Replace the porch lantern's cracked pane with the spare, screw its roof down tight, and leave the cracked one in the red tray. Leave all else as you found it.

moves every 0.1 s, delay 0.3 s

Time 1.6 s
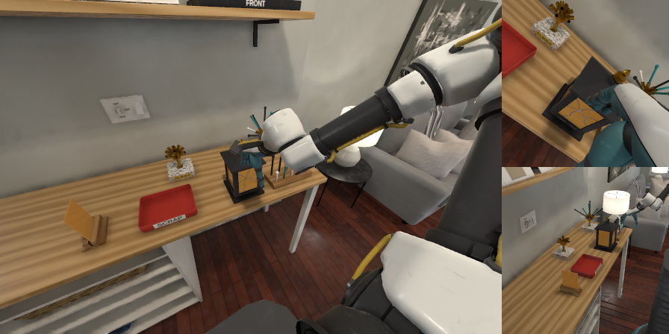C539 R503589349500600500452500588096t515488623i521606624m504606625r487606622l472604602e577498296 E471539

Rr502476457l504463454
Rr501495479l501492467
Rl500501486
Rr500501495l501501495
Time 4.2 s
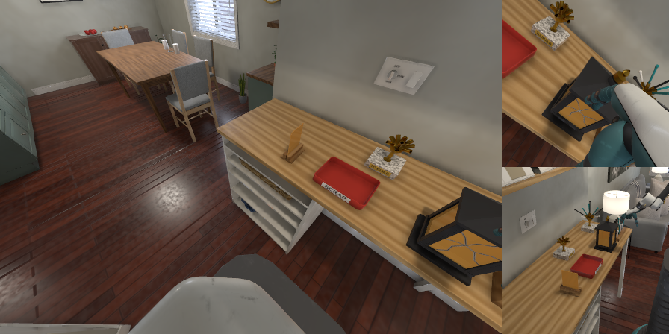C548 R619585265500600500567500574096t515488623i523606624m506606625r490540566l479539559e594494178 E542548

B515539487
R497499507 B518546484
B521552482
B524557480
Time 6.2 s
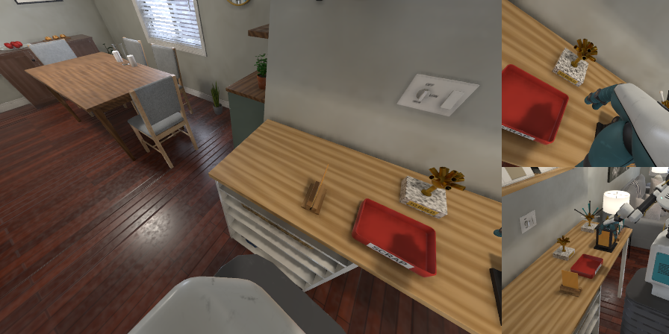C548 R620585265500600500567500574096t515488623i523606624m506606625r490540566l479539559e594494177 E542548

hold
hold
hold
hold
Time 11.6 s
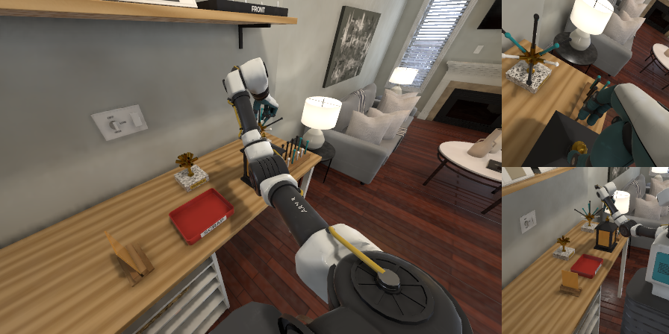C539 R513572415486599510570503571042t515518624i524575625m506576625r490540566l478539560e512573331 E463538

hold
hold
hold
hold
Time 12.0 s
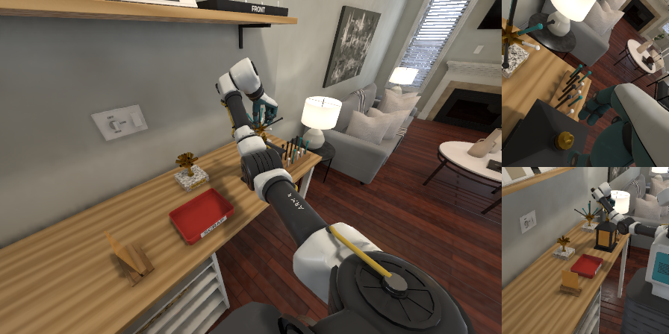C539 R515573413500600499575500566042t515518624i524575625m506576625r490540566l478539560e509569331 E463538

hold
R500497497
hold
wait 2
R501500498500509500500
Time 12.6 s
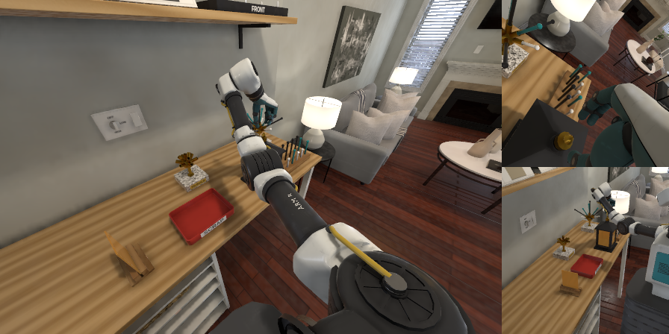C539 R515573413500600500575500566042t515518624i524575625m506576625r490540566l478539560e509569331 E463538

R502503498500518500500
R503506498501526500500
R503508498501528500500
R503512497500524500500
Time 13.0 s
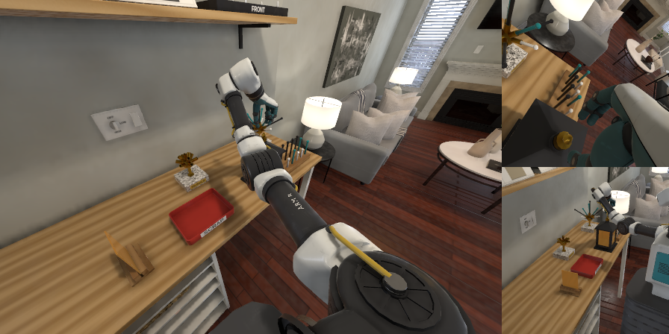C539 R515574413500600500578500563042t515518624i524575625m506576625r490540566l478539560e508569331 E463538

R502515497500517500500
R502520497500509500500
R501523498
R500523498
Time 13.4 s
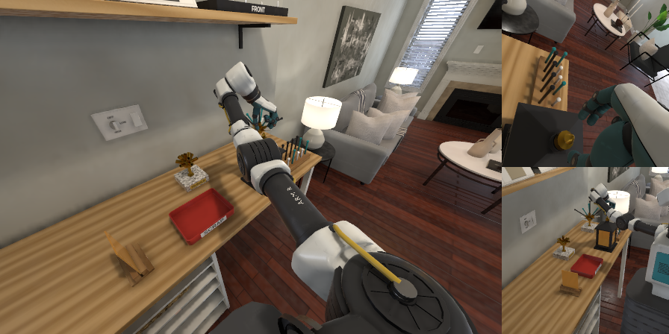C539 R516579412500600500596500530042t515518624i524575625m506576625r490540566l478539560e506560331 E463538

R500520498
R500511498
hold
hold
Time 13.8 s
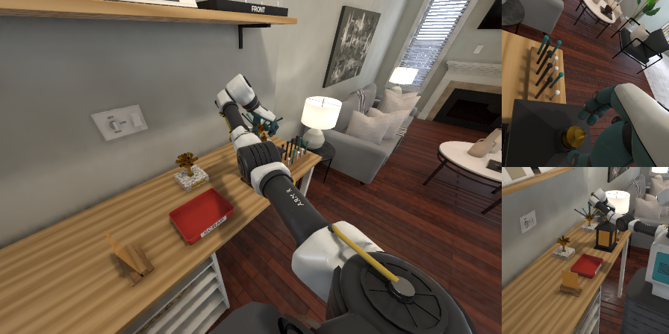C539 R516588413500600500597500525042t515518624i524575625m506576625r490540566l478539560e506566331 E463538

R500498497
hold
hold
Rt500511500i500489500m500489500
Rt500507500i500497500m500496499r500500499l501500499
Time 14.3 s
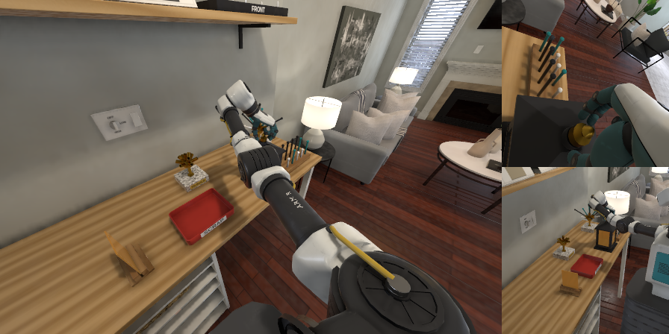C539 R517590413500600500597500525042t515518624i524575625m506576625r490540566l478539560e507567331 E463538

Rt500503500i500497500m500496500r500500499
Rt500503500i500496500m500495500r500501500
Ri500495500m500496500r500500501
Ri500495500m500496500
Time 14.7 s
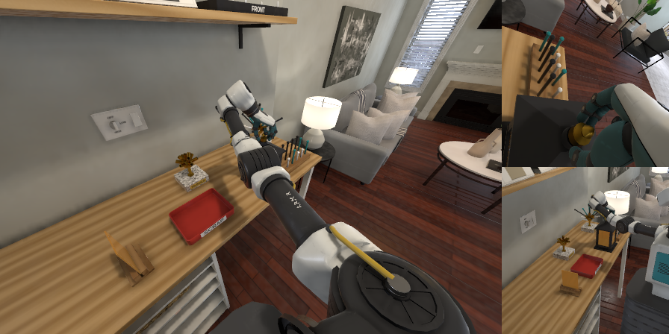C539 R517591413500600500597500525029t515525624i524569625m506569625r490540566l479539560e507567331 E463538

Rt500504499i500497499m500497499
Rt501516496i499492498m500492497r500500497l500500498
Rt503527491i498487496m500487495
Rt503529489i498485495m500487494r500500497l500500497
R500498498500493500500t503526491m499487495r500500497
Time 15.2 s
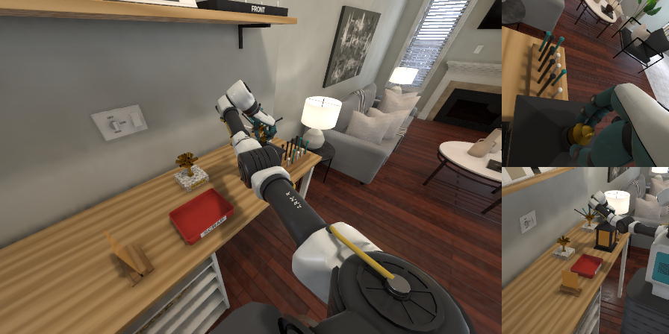C539 R517590413500600500597500525024t515526624i524566625m506565625r490540566l479539559e507567331 E463538

R500498498501481500500t503520494i498488497m499490497r500500497l501501498
R500498498501471500500t503522493i498487496m500489496r500500497l501501498
R500498498500465500500t502517495i498490497m501493497r500500497l501501498
R499498499500457500500t501513497i499492498m500495498l500500498
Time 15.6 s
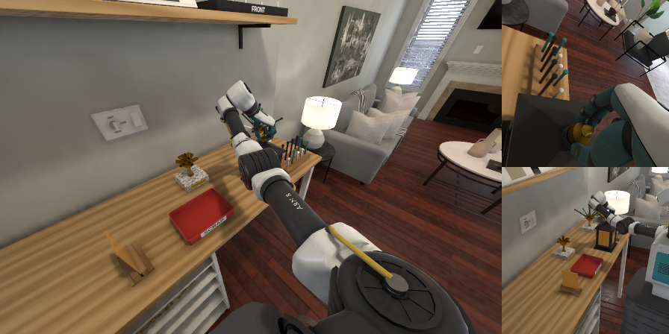C539 R517591413500600500594500535021t515528624i524565625m505564625r490540562l479540556e508572330 E463538

R499498499500450500500t501510497i499493498m500496498r500501497l500500498
R499498498500446500500t501510498l500500498
R499498498500446500500l500501498
R498498498501446500500t501513497i498492498m500494498r499501499
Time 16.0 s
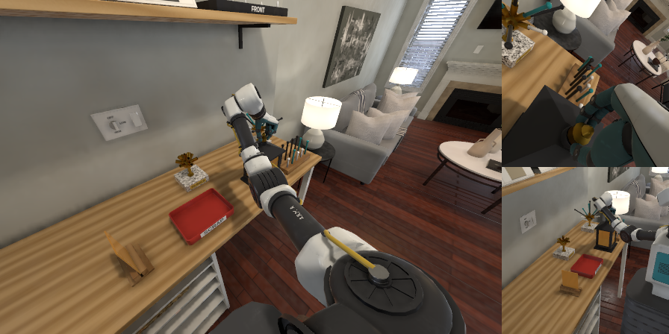C539 R517591413500600500559500581022t515528624i524566625m506564625r490540559l479540553e517587328 E463538

R498498497500446500500t502518494i498489497m500491497
R498498497500446500500t502519494r500501499
R498498497500445501500t502517495r500502499l500501500
R498498497500446501500t502519494i498487496m500490496
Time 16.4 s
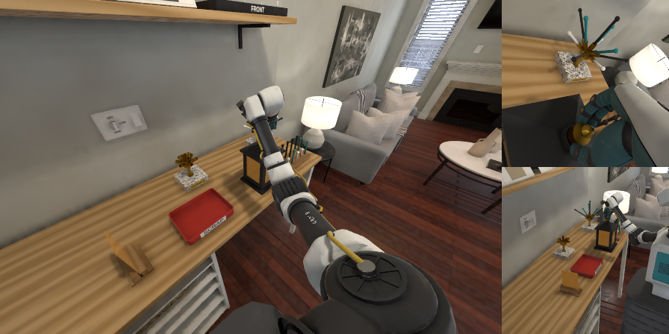C539 R516590413500600500498500600022t515528624i524566625m506565625r490541557l478541551e530591327 E463538

R498498497499448501500t502520494m500489496
R498498496499456501500
R498498496499462501500t503520494
R498498496500467501500t504519494i499488497m500490496
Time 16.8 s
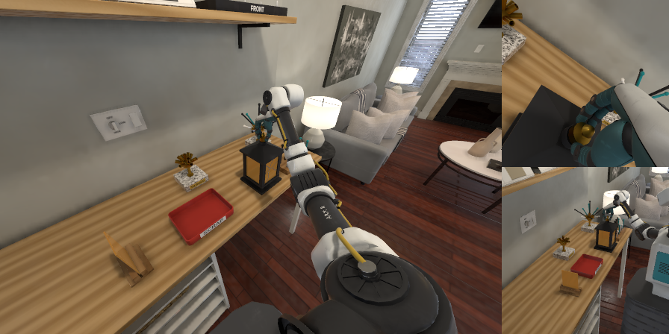C539 R516590413501600500424500565022t514529624i524566625m506565625r490543556l478542551e543582330 E463538

R498498496500478500500
R498498495499490500500t503518495i499490497m500492497
Rt503517495
R499498495499500500500t503515496i498492498m500493498
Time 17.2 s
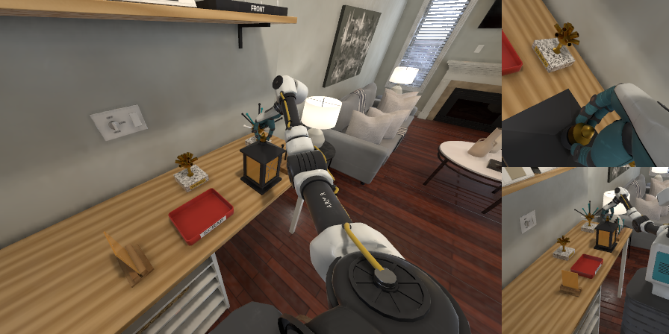C539 R516590413500600501404499528022t515528624i524565625m506564625r490543556l478542551e539572334 E463538

Rt503514496m500494498
hold
R499498495499501500500t502508499i499496499m500496499
R499498495499503500500t500501500i500499500m500499500
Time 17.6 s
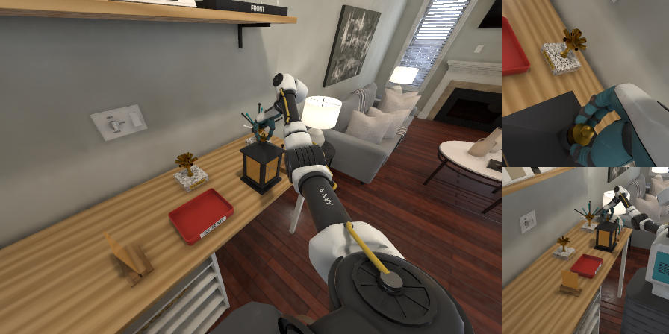C539 R516590413500600501403499524022t514527624i524565626m506564625r490543556l478542551e537568335 E463538

R499498496499511499500t500498500i501502500m500502500
R500499496499523499500t501497500i501504500m500504500
R500499496500533500500t501496500i500505500m500504500
R500499497500540500500t501498500
R500499498500546500500m500502500
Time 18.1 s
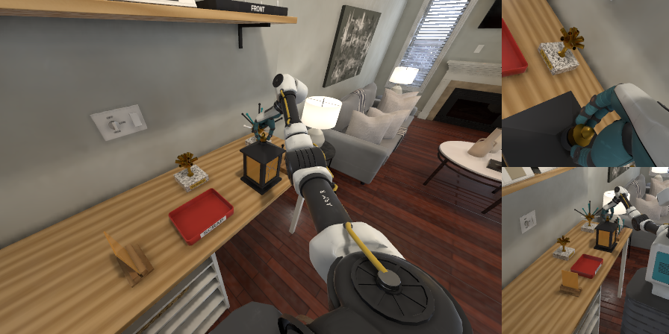C539 R516590412500600500404500529026t513525625i524566626m506566626r490543556l478542551e538571334 E463538

R499499499500551500500r500499501l500499501
R498498499500553501500
R498498499500554501500r500498503l501498503
R499498498500554500500r500499506l500499502
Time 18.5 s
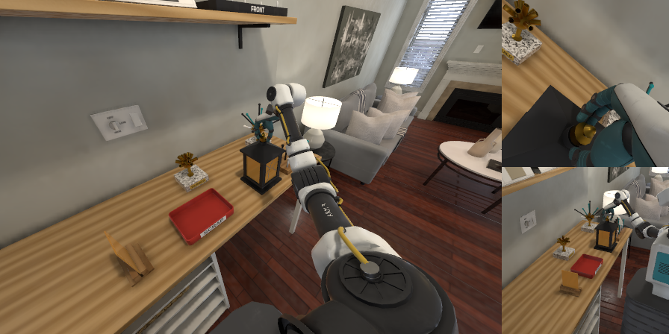C539 R516590412500600500439500579033t515522624i524571626m506570626r490543556l478542551e542587329 E463538

R499498498500553499500r500499505l501499505
R500498498499553499500
R500498498499554499500r500500502l501499504
R500498498499554499500r500500502
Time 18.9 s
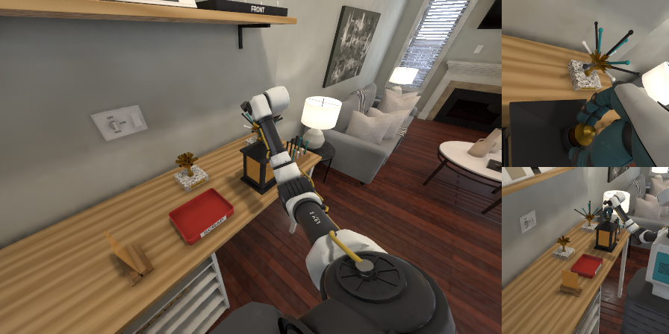C539 R516590413499600500500500600033t515522624i524571626m506570626r490541560l478540554e532592327 E463538

R499498498500549499500r500500502l500500502
R499497498500540499500r500500502
R499497498500533499500l500500501
R500498498500529500500
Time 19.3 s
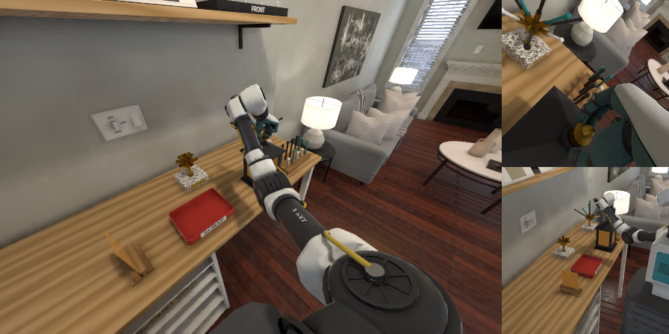C539 R517591413499600500574500568033t515522624i524571626m506570626r490541564l479539558e512582329 E463538

R500498498500518500500
R500498497500508500500
hold
hold
